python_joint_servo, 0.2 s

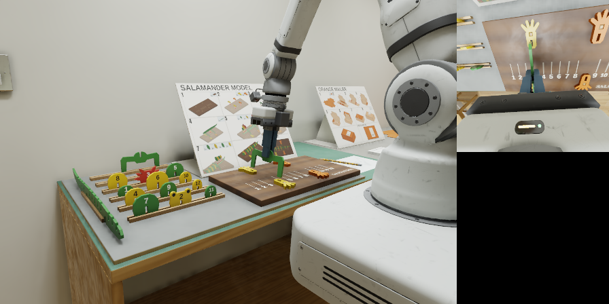R joints 11 21 129 12 31 -20, 449 -54 100, 1 10 -99, -2 -99 -10, 4. Torso joints 546. Base. Camera -97 521 293, 76 -61 -24, -62 -78 2
arm.servo_j([0.195, 0.368, 2.259, 0.202, 0.534, -0.348])
arm.gripper.move(0.004)
torso.move(0.546)
base.move(0.000, 0.000, 0.000)

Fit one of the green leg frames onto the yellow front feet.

arm.servo_j([0.193, 0.376, 2.259, 0.204, 0.525, -0.348])
arm.gripper.move(0.000)
